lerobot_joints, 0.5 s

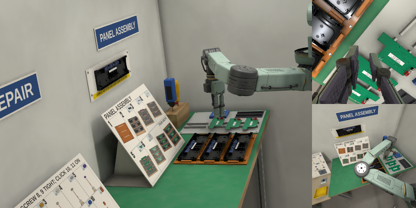R joints -63 100 80 122 76 94 74, 627 8 87, 0 0 -100, 73 -69 0, 18. Torso joints 600. Base. Camera -59 1842 694, 45 -85 -27, -89 -44 -13
{"j1.pos": -63.2, "j2.pos": 99.9, "j3.pos": 79.6, "j4.pos": 121.5, "j5.pos": 76.1, "j6.pos": 93.8, "j7.pos": 73.8, "grip.pos": 15, "t1.pos": 599.5, "forward.pos": 0.0, "left.pos": 0.0, "turn_left.pos": 0.0}

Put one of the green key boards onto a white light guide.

{"j1.pos": -50.2, "j2.pos": 98.6, "j3.pos": 82.2, "j4.pos": 117.8, "j5.pos": 78.8, "j6.pos": 92.9, "j7.pos": 86.4, "grip.pos": 15, "t1.pos": 599.5, "forward.pos": 0.1, "left.pos": 0.0, "turn_left.pos": 0.0}
